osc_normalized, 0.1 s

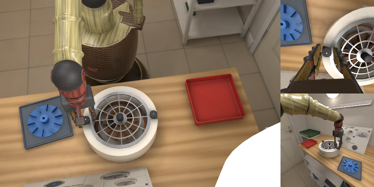R 615 179 114, 0 0 -100, -50 86 -1, 34. Camera 942 459 1025, -45 -12 -88, -25 97 0

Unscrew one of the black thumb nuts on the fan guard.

[0.001, -0.001, -0.001, 0.000, 0.000, 0.000, 0.72]
